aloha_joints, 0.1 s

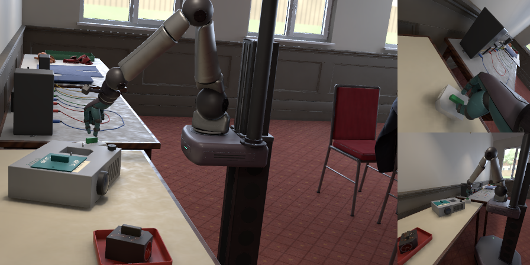R joints -49 26 -51 121 -28 26 85, 474 -54 93, 0 0 -100, 54 -84 0, 13, tips 15 27 125, 15 66 125, 6 44 74, -10 40 66, -21 39 60. Torso joints 596. Camera 473 1743 539, -20 -95 -23, -98 19 9
[-0.848, 0.461, -0.885, 2.103, -0.482, 0.451, 1.483, 0.13, 0.015, 0.027, 0.125, 0.015, 0.066, 0.125, 0.006, 0.044, 0.074, -0.010, 0.040, 0.066, -0.021, 0.039, 0.060, 0.596]

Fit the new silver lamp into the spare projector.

[-0.845, 0.481, -0.881, 2.104, -0.474, 0.442, 1.495, 0.13, 0.014, 0.027, 0.125, 0.015, 0.066, 0.126, 0.006, 0.044, 0.074, -0.010, 0.040, 0.066, -0.021, 0.039, 0.060, 0.596]
